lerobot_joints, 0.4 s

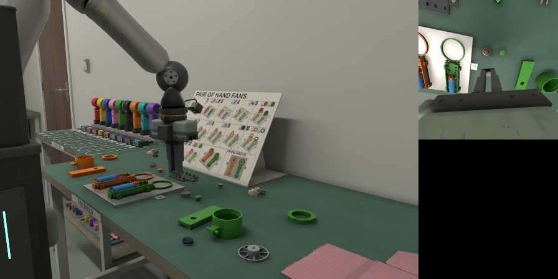R joints 97 19 -25 118 12 44 -55, -169 -376 89, 0 -1 -100, -96 -27 1, 11. Torso joints 425. Base. Camera -834 82 304, 75 -64 -18, -65 -76 -1
{"j1.pos": 97.4, "j2.pos": 19.4, "j3.pos": -25.1, "j4.pos": 118.3, "j5.pos": 11.5, "j6.pos": 44.2, "j7.pos": -55.3, "grip.pos": 10, "t1.pos": 425.1, "forward.pos": 0.0, "left.pos": 0.0, "turn_left.pos": 0.0}

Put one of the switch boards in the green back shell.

{"j1.pos": 83.4, "j2.pos": 11.5, "j3.pos": -27.4, "j4.pos": 130.9, "j5.pos": 8.4, "j6.pos": 39.4, "j7.pos": -28.3, "grip.pos": 0, "t1.pos": 425.0, "forward.pos": -0.2, "left.pos": 0.0, "turn_left.pos": 0.0}
